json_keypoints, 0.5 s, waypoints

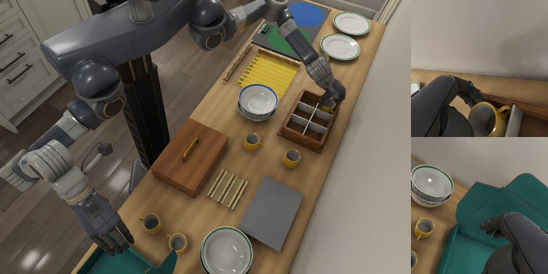R 377 -401 1128, 0 0 -100, 100 0 0, 96, tips 15 -12 123, 21 106 124, 4 106 125, -13 107 122, -28 104 102. L 490 512 926, 0 -1 -100, -47 -88 0, 49, tips 15 -13 124, 24 -77 125, 6 -77 125, -10 -43 56, -22 -41 51. Base. Camera 690 -391 1877, -38 38 -84, 70 72 0
{"right": {"points": [377.0, -400.6, 1248.1, 318.7, -400.6, 1128.2, 434.7, -400.6, 1127.9], "thumb": [14.9, -12.0, 123.1], "index": [21.1, 105.6, 124.2], "middle": [3.9, 106.3, 125.3], "ring": [-12.6, 106.7, 121.6], "little": [-28.1, 104.4, 102.2]}, "left": {"points": [489.7, 512.1, 1045.7, 473.3, 481.2, 925.9, 505.9, 541.9, 925.5], "thumb": [14.8, -12.9, 124.3], "index": [24.2, -77.0, 125.3], "middle": [6.1, -76.8, 125.0], "ring": [-10.1, -42.8, 56.1], "little": [-21.9, -41.5, 51.3]}, "base": [0.0, 0.0, 0.000]}

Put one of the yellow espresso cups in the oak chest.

{"right": {"points": [377.2, -400.6, 1247.9, 318.9, -400.6, 1128.0, 434.9, -400.6, 1127.7]}, "left": {"points": [489.3, 511.9, 1048.2, 471.0, 477.4, 928.4, 507.4, 545.0, 928.0], "thumb": [14.7, -8.4, 124.4], "index": [24.3, -81.6, 125.4], "middle": [5.9, -81.3, 125.3], "ring": [-10.1, -42.6, 56.2], "little": [-21.5, -41.3, 51.3]}, "base": [-0.2, 0.0, 0.000]}
